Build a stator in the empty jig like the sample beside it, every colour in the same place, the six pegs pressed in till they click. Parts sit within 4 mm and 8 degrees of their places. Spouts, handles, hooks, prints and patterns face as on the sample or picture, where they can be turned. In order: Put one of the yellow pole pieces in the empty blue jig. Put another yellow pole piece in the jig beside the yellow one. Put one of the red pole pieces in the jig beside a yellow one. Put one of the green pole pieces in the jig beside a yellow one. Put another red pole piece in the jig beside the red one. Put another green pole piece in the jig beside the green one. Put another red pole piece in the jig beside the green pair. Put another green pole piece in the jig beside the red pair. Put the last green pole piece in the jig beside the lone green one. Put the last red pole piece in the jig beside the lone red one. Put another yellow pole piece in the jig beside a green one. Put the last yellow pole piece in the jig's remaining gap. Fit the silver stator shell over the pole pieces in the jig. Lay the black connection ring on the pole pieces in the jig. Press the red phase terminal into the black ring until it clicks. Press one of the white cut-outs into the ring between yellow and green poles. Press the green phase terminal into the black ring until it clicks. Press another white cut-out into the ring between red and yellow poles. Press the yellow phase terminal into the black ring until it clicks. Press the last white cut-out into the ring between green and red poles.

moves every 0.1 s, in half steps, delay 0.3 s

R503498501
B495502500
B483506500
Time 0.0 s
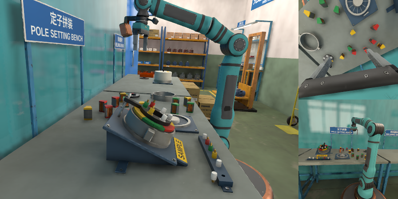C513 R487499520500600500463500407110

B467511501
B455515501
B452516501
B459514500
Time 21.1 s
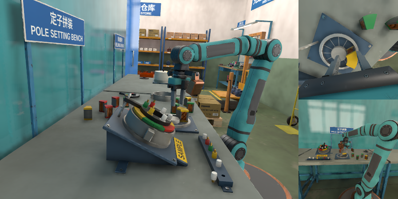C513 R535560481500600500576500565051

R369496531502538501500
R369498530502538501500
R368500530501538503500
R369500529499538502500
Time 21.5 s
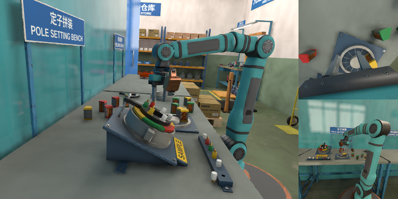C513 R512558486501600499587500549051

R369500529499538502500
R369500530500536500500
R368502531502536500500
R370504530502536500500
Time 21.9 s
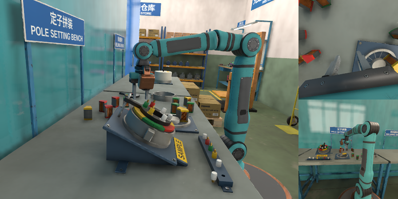C513 R489558491500600500596500527051

R370504529502538502500
R379506526500534502500
R392506525500530502500
R421508519500524502500
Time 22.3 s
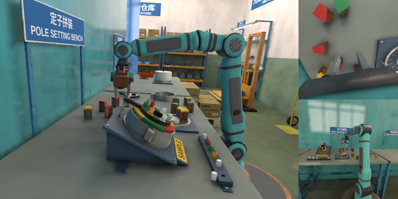C513 R462559496501600500600499502051

R449508512500516502500
R475504508
hold
hold
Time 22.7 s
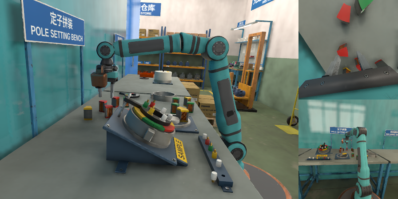C513 R444561500501600500599499484051

R502498500500500500500
hold
R502500500
R504508501
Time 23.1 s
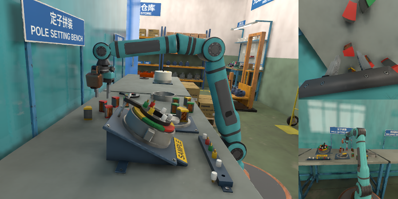C513 R442561501500600500598500482051

R506522501
R506532501500502500500
R504536501
R504530501
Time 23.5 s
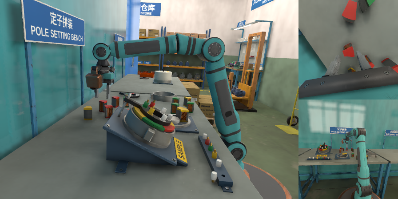C513 R442563501500600500598500482051

R504520501
R504510501
R502502500
hold
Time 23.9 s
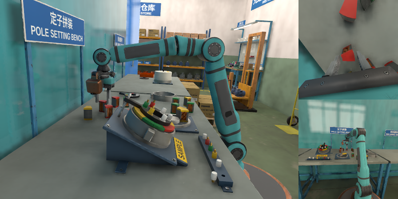C513 R443569501500600500598500481051

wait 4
R502496502
R503496504
hold
hold
hold
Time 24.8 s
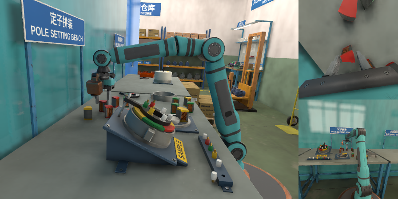C513 R443570501500600500598500481051

R502496500500500500475
hold
hold
hold
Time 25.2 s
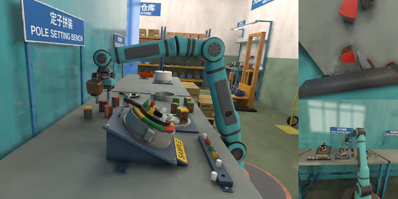C513 R443570501500600500598500481051

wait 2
R504478501
R510458500
R529428492500500502500
R554410483
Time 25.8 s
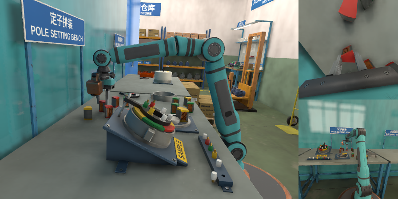C513 R443570501501600500598499481037

R580408472500502502500
R599420466500504500500
R611438462500504500500
R618450459500504500500
